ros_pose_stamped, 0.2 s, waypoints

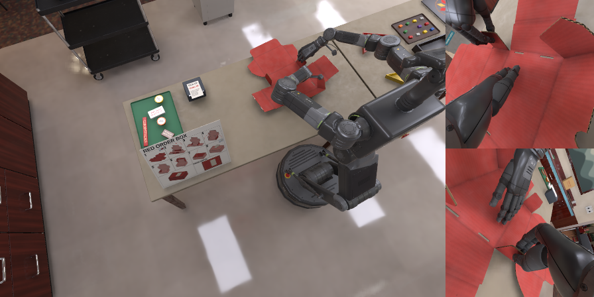R 620 -116 65, 28 0 -96, -4 100 -1, 0, tips 16 39 124, 21 52 125, 4 52 125, -13 51 122, -28 51 109. L 474 15 18, -22 15 -96, -80 54 27, 30, tips 56 -104 74, 27 -144 96, 4 -155 100, -17 -145 98, -40 -123 85. Base. Camera -109 812 1309, 32 -14 -94, -46 -89 -3
right_pose: {position: {x: 0.6203, y: -0.1160, z: 0.0652}, orientation: {x: -0.020, y: 0.990, z: -0.003, w: 0.140}}
right_gripper: {position: 0.0000}
right_thumb: {thumb_x: 0.0159, thumb_y: 0.0389, thumb_z: 0.1240}
right_index: {index_x: 0.0207, index_y: 0.0523, index_z: 0.1246}
right_middle: {middle_x: 0.0040, middle_y: 0.0524, middle_z: 0.1251}
right_ring: {ring_x: -0.0125, ring_y: 0.0511, ring_z: 0.1220}
right_little: {little_x: -0.0280, little_y: 0.0505, little_z: 0.1094}
left_pose: {position: {x: 0.4736, y: 0.0154, z: 0.0178}, orientation: {x: 0.463, y: -0.876, z: -0.120, w: 0.064}}
left_gripper: {position: 0.0299}
left_thumb: {thumb_x: 0.0556, thumb_y: -0.1042, thumb_z: 0.0739}
left_index: {index_x: 0.0272, index_y: -0.1436, index_z: 0.0963}
left_middle: {middle_x: 0.0044, middle_y: -0.1546, middle_z: 0.1002}
left_ring: {ring_x: -0.0175, ring_y: -0.1446, ring_z: 0.0976}
left_little: {little_x: -0.0401, little_y: -0.1227, little_z: 0.0851}
base: {forward: 0.0000, left: 0.0000, turn_left: 0.000}

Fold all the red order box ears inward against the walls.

right_pose: {position: {x: 0.6013, y: -0.1143, z: 0.0741}, orientation: {x: -0.020, y: 0.986, z: 0.001, w: 0.165}}
right_thumb: {thumb_x: 0.0174, thumb_y: 0.0583, thumb_z: 0.1159}
right_index: {index_x: 0.0204, index_y: 0.0446, index_z: 0.1209}
right_middle: {middle_x: 0.0047, middle_y: 0.0479, middle_z: 0.1227}
right_ring: {ring_x: -0.0118, ring_y: 0.0469, ring_z: 0.1203}
right_little: {little_x: -0.0279, little_y: 0.0505, little_z: 0.1094}
left_pose: {position: {x: 0.4670, y: 0.0209, z: 0.0076}, orientation: {x: 0.461, y: -0.870, z: -0.153, w: 0.081}}
left_gripper: {position: 0.0143}
left_thumb: {thumb_x: 0.0552, thumb_y: -0.1034, thumb_z: 0.0742}
left_index: {index_x: 0.0270, index_y: -0.1431, index_z: 0.0971}
left_middle: {middle_x: 0.0034, middle_y: -0.1368, middle_z: 0.1169}
left_ring: {ring_x: -0.0177, ring_y: -0.1448, ring_z: 0.0974}
left_little: {little_x: -0.0397, little_y: -0.1220, little_z: 0.0858}
